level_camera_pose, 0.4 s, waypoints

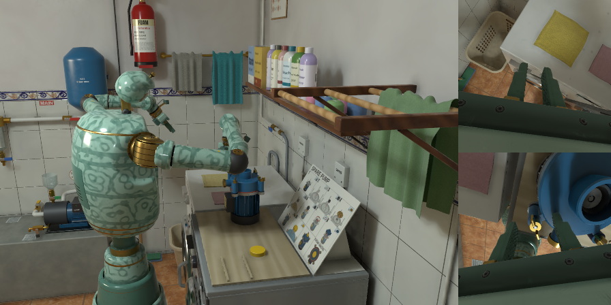R 3 571 1651, 1 100 -1, 65 -1 -76, 52. L -321 501 2137, 55 79 28, 47 -1 -88, 22. Base. Camera 797, 0 28 96, 100 0 0
R501643663501600499565499424052 L420625784555579528547499412022 B500500500

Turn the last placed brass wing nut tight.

R500641663501600500565500424052
